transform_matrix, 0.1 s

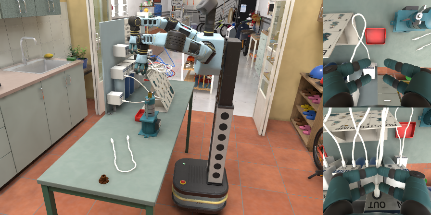R 536 -12 375, 0 0 -100, 10 99 0, 0, tips 19 -6 107, 19 7 107, -19 10 107, -19 -12 107. L 448 214 299, 8 -1 -100, 9 100 0, 22, tips 18 19 109, 19 -19 109, -19 -19 109, -19 20 109. Base. Camera 143 1658 722, 11 -91 -40, -99 -13 3
right matrix: -0.995 0.100 0.003 0.536 0.100 0.995 0.002 -0.012 -0.003 0.002 -1.000 0.375; gripper: 0.000; thumb: 0.019 -0.006 0.107; index: 0.019 0.007 0.107; middle: -0.019 0.010 0.107; ring: -0.019 -0.012 0.107
left matrix: -0.992 0.093 0.083 0.448 0.093 0.996 -0.007 0.214 -0.083 0.000 -0.997 0.299; gripper: 0.022; thumb: 0.018 0.019 0.109; index: 0.019 -0.019 0.109; middle: -0.019 -0.019 0.109; ring: -0.019 0.020 0.109
base: 0.000 0.000 0.000

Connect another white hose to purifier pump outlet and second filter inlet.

right matrix: -0.995 0.100 -0.008 0.538 0.100 0.995 0.003 -0.014 0.008 0.002 -1.000 0.373; gripper: 0.012; thumb: 0.019 -0.017 0.109; index: 0.019 0.016 0.108; middle: -0.019 0.016 0.108; ring: -0.019 -0.016 0.108
left matrix: -0.992 0.093 0.080 0.453 0.093 0.996 -0.007 0.214 -0.080 0.000 -0.997 0.298; thumb: 0.018 0.020 0.110; index: 0.019 -0.020 0.110
